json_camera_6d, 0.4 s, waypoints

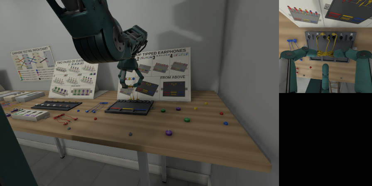R -56 -27 627, 0 95 33, 67 24 -70, 44, tips 0 -34 140, 28 16 137, -21 12 135. Base. Camera 255, -10 -95 -30
{"arm": {"position": [-0.056, -0.027, 0.627], "rotation": [0.744, -0.215, 0.633, 0.668, 0.245, -0.703], "gripper": 0.044, "thumb": [0.000, -0.034, 0.140], "index": [0.028, 0.016, 0.137], "middle": [-0.021, 0.012, 0.135]}, "base": [0.000, 0.000, 0.000]}

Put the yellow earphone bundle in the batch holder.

{"arm": {"position": [-0.063, 0.029, 0.589], "rotation": [0.744, -0.215, 0.632, 0.668, 0.245, -0.703], "gripper": 0.029, "thumb": [0.000, -0.029, 0.138], "index": [0.023, 0.013, 0.136], "middle": [-0.022, 0.012, 0.134]}, "base": [0.000, 0.000, 0.000]}
